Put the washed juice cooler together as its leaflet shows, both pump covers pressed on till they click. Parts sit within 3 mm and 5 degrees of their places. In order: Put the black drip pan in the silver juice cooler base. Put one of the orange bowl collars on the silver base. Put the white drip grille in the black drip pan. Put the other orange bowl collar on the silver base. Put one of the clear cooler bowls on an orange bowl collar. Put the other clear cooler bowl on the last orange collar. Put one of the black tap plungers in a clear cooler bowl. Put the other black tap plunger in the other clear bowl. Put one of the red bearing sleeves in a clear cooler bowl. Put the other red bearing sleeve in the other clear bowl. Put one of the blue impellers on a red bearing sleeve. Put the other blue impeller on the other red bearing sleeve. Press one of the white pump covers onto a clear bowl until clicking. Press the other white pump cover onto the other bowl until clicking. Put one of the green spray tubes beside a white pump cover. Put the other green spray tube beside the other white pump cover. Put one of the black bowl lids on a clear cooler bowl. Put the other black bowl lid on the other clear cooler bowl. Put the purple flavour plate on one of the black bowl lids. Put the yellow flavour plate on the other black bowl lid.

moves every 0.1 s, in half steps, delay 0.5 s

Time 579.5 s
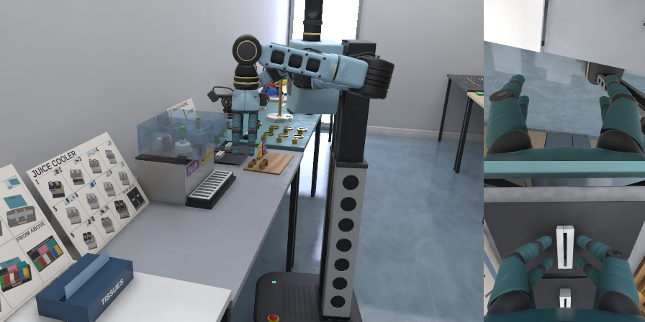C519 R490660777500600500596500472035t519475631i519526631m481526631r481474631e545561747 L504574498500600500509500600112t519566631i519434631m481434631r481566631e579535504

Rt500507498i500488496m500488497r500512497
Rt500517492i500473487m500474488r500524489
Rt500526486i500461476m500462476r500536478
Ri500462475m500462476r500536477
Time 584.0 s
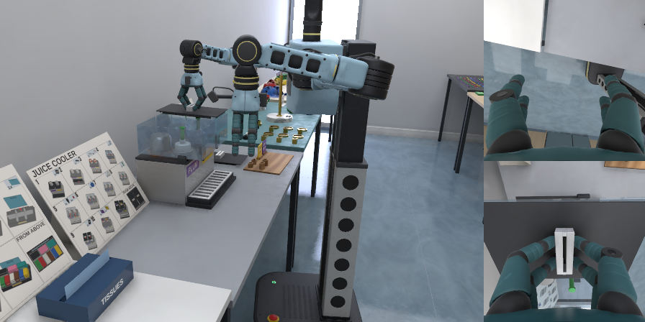C519 R455587665500600500596500472018t519483630i519517631m481517631r481483630e505547722 L504574498500600500509500600112t519566631i519434631m481434631r481566631e579535504

R502512501
R502514501
R501498503500500500500
R501496503503500499500
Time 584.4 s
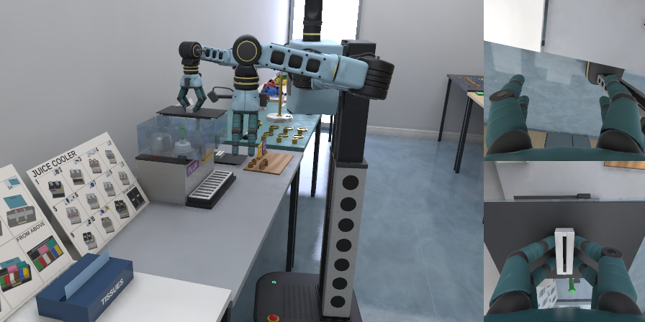C519 R455589666501600499596498473018t519483630i519517631m481517631r481483630e505547722 L504574498500600500509500600112t519566631i519434631m481434631r481566631e579535504

hold
hold
hold
hold
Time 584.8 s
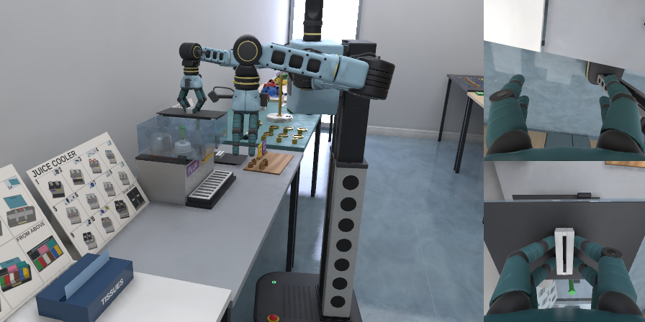C519 R455590666501600498596499473018t519483630i519517631m481517630r481483630e506548722 L505574498500600500509500600112t519566631i519434631m481434631r481566631e579535504

R504492502
R504486502
R504482500502502501500
R504482500
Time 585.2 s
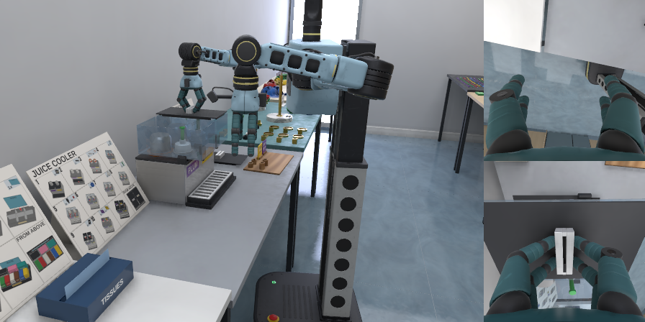C519 R455590666501600498596498473018t519483630i519517631m481517630r481483630e506548722 L504574498500600500509500600112t519566631i519434631m481434631r481566631e579535504

hold
R504492502
hold
hold
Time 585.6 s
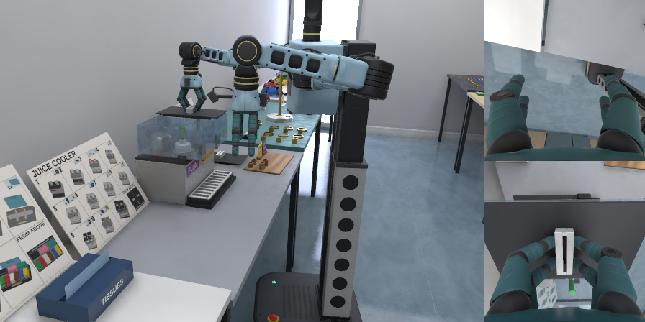C519 R455589666501600499596498473018t519483630i519517631m481517630r481483630e506547722 L504574498500600500509500600112t519566631i519434631m481434631r481566631e579535504

hold
hold
R503498503
R505500504t499524488i500461474m500462474r500537476
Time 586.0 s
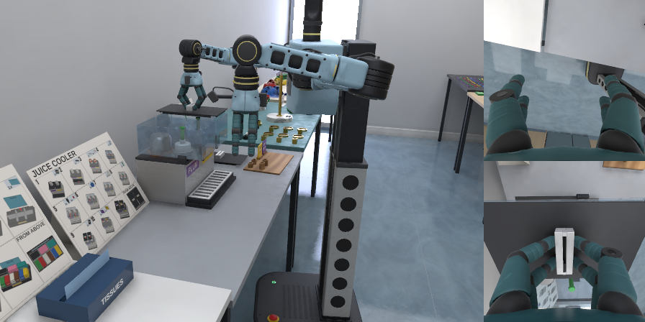C519 R455587666501600500596499472018t519483630i519517631m481517630r481483630e505546721 L504574498500600500509500600112t519566631i519434631m481434631r481566631e579535504

hold
hold
R503498503
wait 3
R502502501
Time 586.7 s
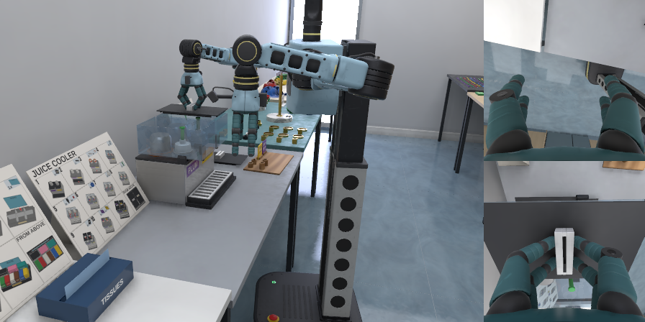C519 R455587666501600500596499472018t519483630i519517631m481517630r481483630e506546722 L504574498500600500509500600112t519566631i519434631m481434631r481566631e579535504

R500506500
R500510500
R500512500
R501512503
R503510503
R503510503
R504512502
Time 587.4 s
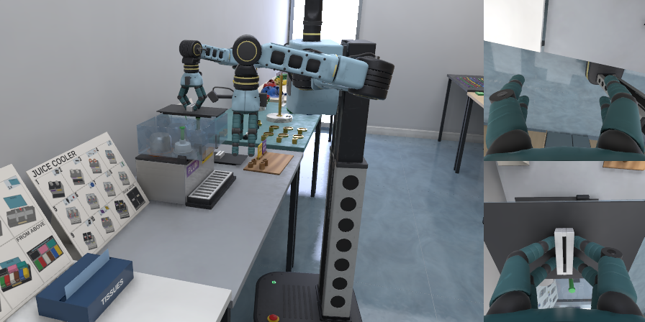C519 R455588666501600500596499472018t519483630i519517631m481517630r481483630e506547722 L504574498500600500509500600112t519566631i519434631m481434631r481566631e579535504

hold
hold
hold
R502500501t500514495i500476489m500476489r500523490
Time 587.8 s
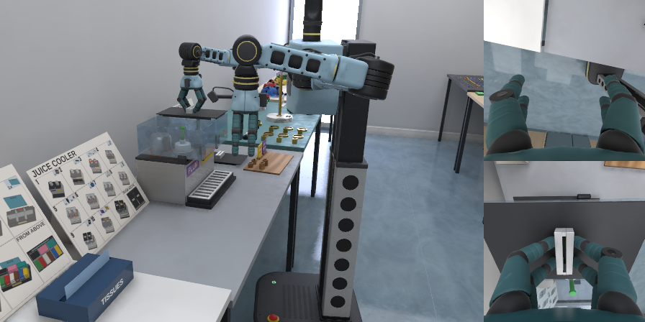C519 R455590666501600499596499472018t518483630i519517630m481517630r481483630e506548722 L504574498500600500509500600112t519566631i519434631m481434631r481566631e579535504

Rt500501499i500498499m500498499r500502499
Rt500498500i500502500m500502500r500498500
Rt500496500i500504500m500504500r500496500
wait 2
Rt500501500
Rt500501500
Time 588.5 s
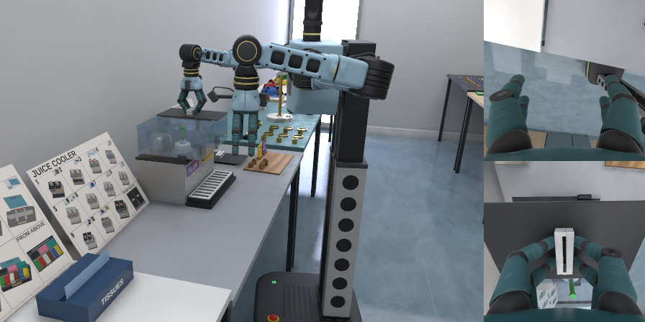C519 R455591666501600500596499472020t519482630i519518631m481518631r481482630e506548722 L504574498500600500509500600112t519566631i519434631m481434631r481566631e579535504

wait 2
R501482503r500499500
R503462503500498500500t500498500i500504500m500502500r500497500
R508444517500480500500t500497500m500503500r500496500
R513440533500460500500t500496501r500497501e511458523
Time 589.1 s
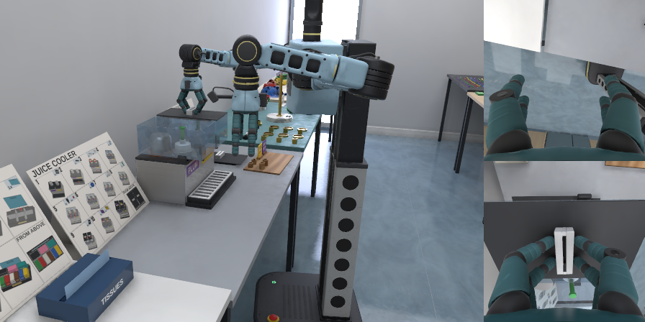C519 R455591666501600500596499472026t519479630i519521631m481522631r481479630e506548722 L504574498500600500509500600112t519566631i519434631m481434631r481566631e579535504

R519456555500436500500m500502500e523460537
R525476569500420500500
R528494577501410498500
R529504580501406498500
R527514579500404500500
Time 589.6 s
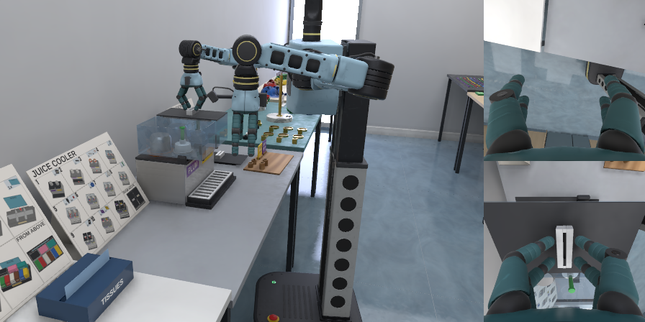C519 R455586667501600500597499475031t519478630i519524631m481523631r481477630e506546722 L504574498500600500509500600112t519566631i519434631m481434631r481566631e579535504

R527526579500404500500
R527542579500404500500
R529558580500404500500
R529574580500404500500
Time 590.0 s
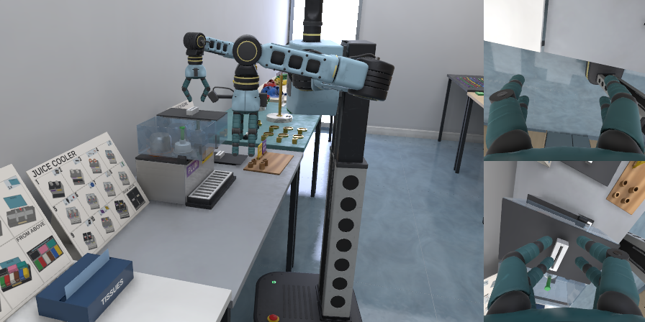C519 R459581677501600500598499518034t519475631i519525631m481525631r481475631e511541730 L504574498500600500509500600112t519566631i519434631m481434631r481566631e579535504

R529588580500404500500
R527596579500402500500
R527600579500402500500
R527602579500404500500
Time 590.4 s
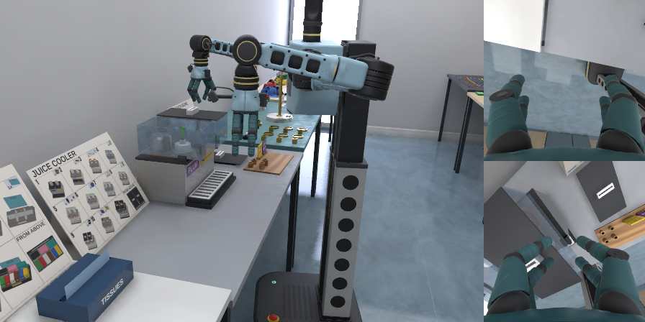C519 R463585691501600501572499569034t519475631i519525631m481525631r481475631e521543739 L504574498500600500509500600112t519566631i519434631m481434631r481566631e579535504

R529602580500404500500
R529602580500404500500
R529602580499404502500
R527602579499404502500
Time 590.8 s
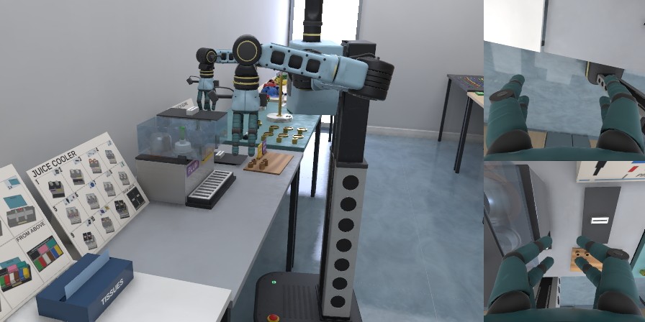C519 R468599704500600501522499598034t519475631i519525631m481525631r481475631e532547745 L504574498500600500509500600112t519566631i519434631m481434631r481566631e579535504

R527602579499404502500
R527598574500408500500
R525588569502416501500
R521570554502432501500
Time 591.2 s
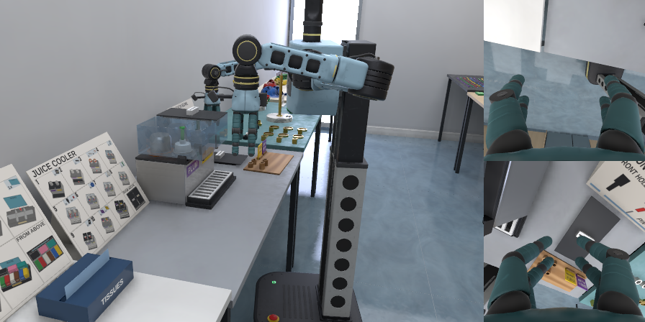C519 R472618718501600500465500594034t519475631i519525631m481525631r481475631e540549749 L504574498500600500509500600112t519566631i519434631m481434631r481566631e579535504

R515548538501452503500
R510526522499472502500
R505510509500488500500
hold
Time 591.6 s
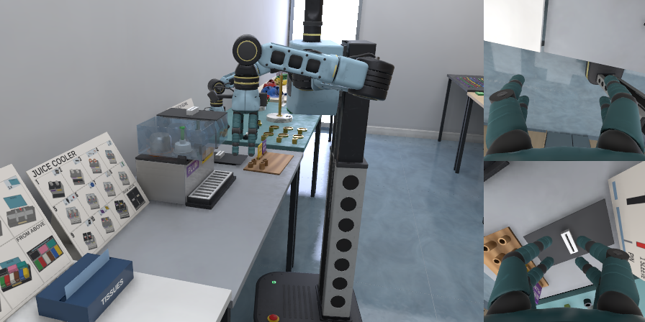C519 R476636732501600500419501559034t519475631i519525631m481525631r481475631e545552750 L504574498500600500509500600112t519566631i519434631m481434631r481566631e579535504

hold
hold
R502500501
hold
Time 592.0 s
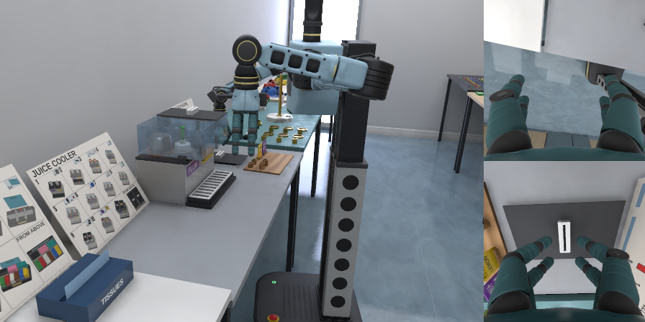C519 R479646739500600500404500529034t519475631i519525631m481525631r481475631e546554750 L504574498500600500509500600112t519566631i519434631m481434631r481566631e579535504

R503508499
R501524498499502502500
R501544498
R501560498
R503564499
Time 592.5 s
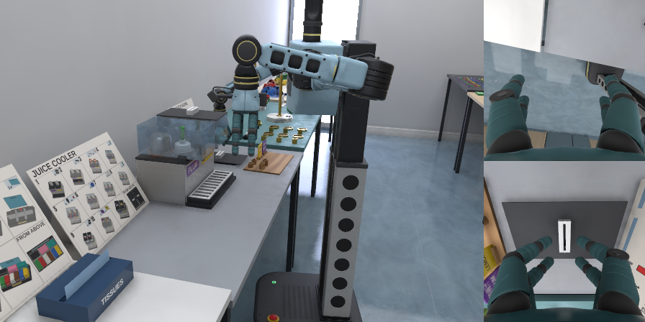C519 R479646740501600500404500528034t519475631i519525631m481525631r481475631e545554749 L504574498500600500509500600112t519566631i519434631m481434631r481566631e579535504

R501560498
R503544499
R502524501
hold
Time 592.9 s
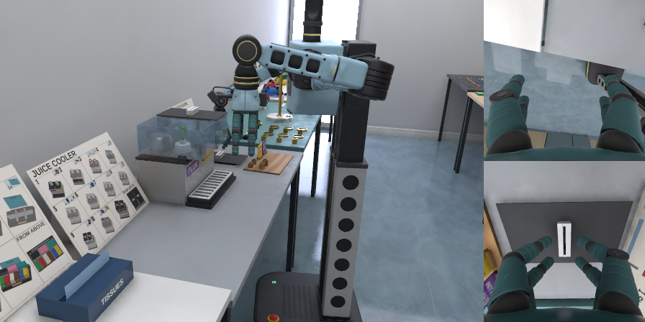C519 R479651739500600500404500529034t519475631i519525631m481525631r481475631e544556749 L504574498500600500509500600112t519566631i519434631m481434631r481566631e579535504

hold
Rt500511500i500489500m500489500r500511500
Rt500504499i500495499m500495499r500506498
Rt500513496i500481494m500481494r500520493
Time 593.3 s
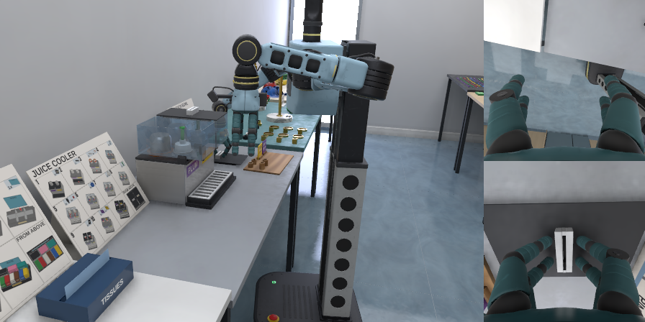C519 R479661739500600500404500529034t519475631i519525631m481525631r481475631e541561746 L504574498500600500509500600112t519566631i519434631m481434631r481566631e579535504

Rt500500501i500501500m500501500r500502500
Rt500511497i500486495m500485495r500515495
Rt500521491i500471486m500470485r500530485
Rt500528485i500460476m500460475r500539475
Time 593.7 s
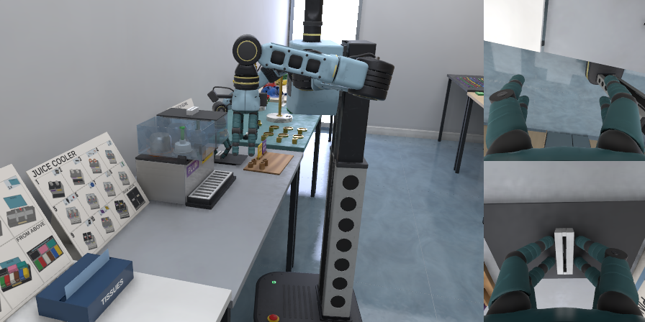C519 R479662739500600500404500529025t519480631i519521631m481521631r481479631e541561746 L504574498500600500509500600112t519566631i519434631m481434631r481566631e579535504

Ri500461475
Rt500526486
hold
hold
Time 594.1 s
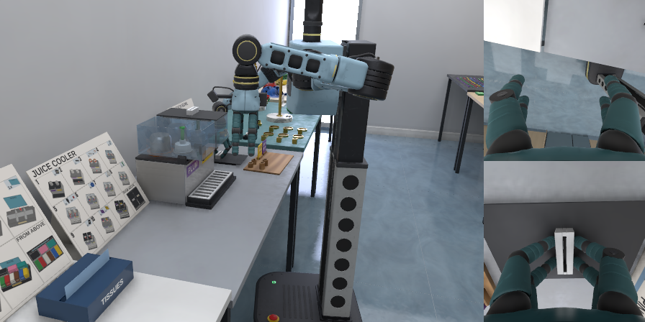C519 R479662739500600500404500529020t519483631i519519630m481519630r481483630e541561746 L504574498500600500509500600112t519566631i519434631m481434631r481566631e579535504

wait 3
R501498498
hold
hold
R501480498
R501458498
R498424490e517460517
R495398478
R489376457
R483366441
R479362431
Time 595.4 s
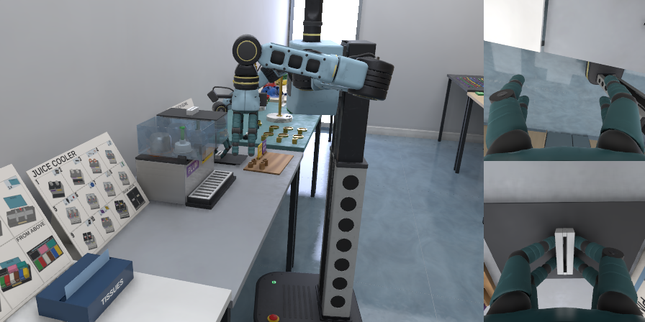C519 R479662739500600500404500529018t519484630i519518630m481518630r481484630e541561746 L504574498500600500509500600112t519566631i519434631m481434631r481566631e579535504

R477362425
R478362424
R478364424
R478362424
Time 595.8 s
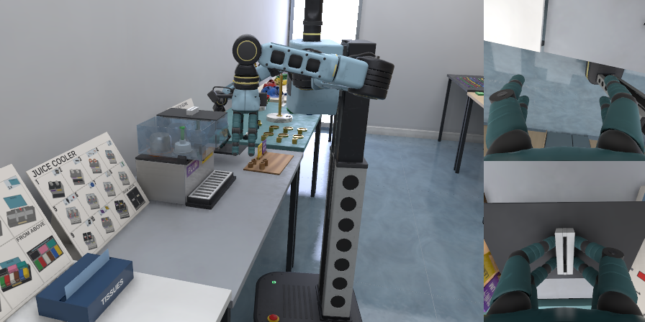C519 R478645736499600500404499529018t519484630i519518630m481518630r481484630e544554749 L504574498500600500509500600112t519566631i519434631m481434631r481566631e579535504

R478362424
R477364421
R477368417e433470473
R472382403
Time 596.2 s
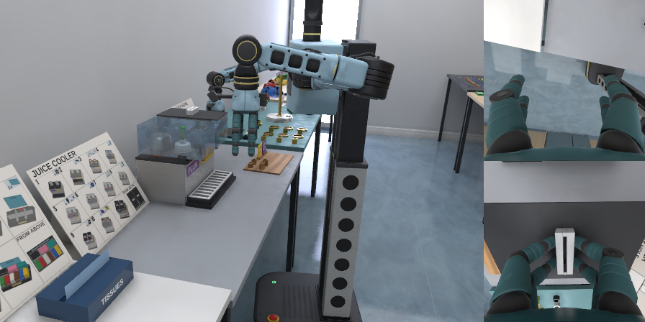C519 R474622723499600500404499529018t519484630i519518630m481518630r481484630e544549750 L504574498500600500509500600112t519566631i519434631m481434631r481566631e579535504

R467398390
R462430372
R458456362
R456478354
